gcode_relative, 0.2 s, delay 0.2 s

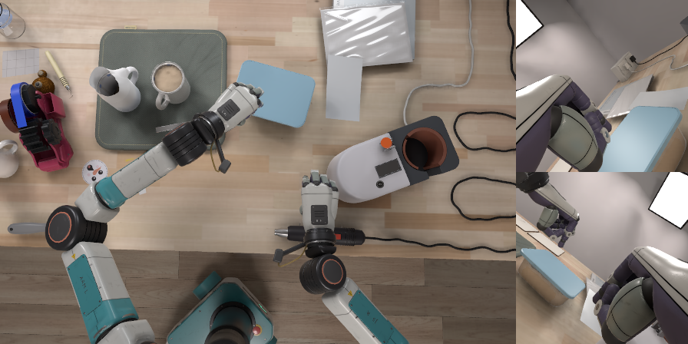R 539 245 1065, 39 42 -82, 56 60 57, 0, tips 21 45 80, 18 50 119, 6 38 89, -9 32 78, -20 32 71. L 584 452 1049, 53 -2 -85, -85 3 -53, 0, tips 21 -45 80, 18 -49 119, 6 -37 89, -9 -31 78, -20 -32 71. Camera 407 261 1957, 7 8 -99, 73 -69 0

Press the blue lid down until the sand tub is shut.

T1 G91 G1 X0.1 Y-0.1 Z0.0
T2 G91 G1 X-16.6 Y-5.6 Z11.1 A-0.1 B-1.1 C1.9 S0.0
